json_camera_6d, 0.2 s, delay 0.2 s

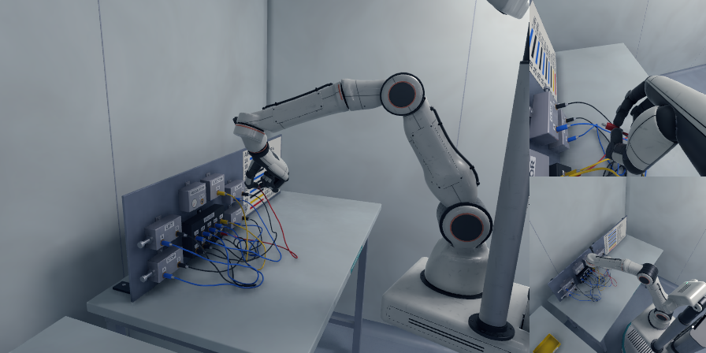R -21 44 1375, -35 75 56, 86 3 50, 0, tips 25 52 154, 29 78 157, 9 64 89, -15 61 79, -31 60 72. Base. Camera 1471, 1 -97 -26
{"arm": {"position": [-0.021, 0.044, 1.375], "rotation": [-0.365, -0.657, 0.660, 0.864, 0.025, 0.502], "gripper": 0.000, "thumb": [0.025, 0.052, 0.154], "index": [0.029, 0.078, 0.157], "middle": [0.009, 0.064, 0.089], "ring": [-0.015, 0.061, 0.079], "little": [-0.031, 0.060, 0.072]}, "base": [0.000, 0.000, 0.000]}

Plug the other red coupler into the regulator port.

{"arm": {"position": [-0.099, 0.060, 1.299], "rotation": [-0.641, -0.605, 0.472, 0.560, 0.052, 0.827], "gripper": 0.000, "thumb": [0.028, 0.068, 0.146], "index": [0.029, 0.062, 0.147], "middle": [0.009, 0.064, 0.088], "ring": [-0.015, 0.061, 0.079], "little": [-0.031, 0.060, 0.072]}, "base": [0.000, 0.000, 0.000]}
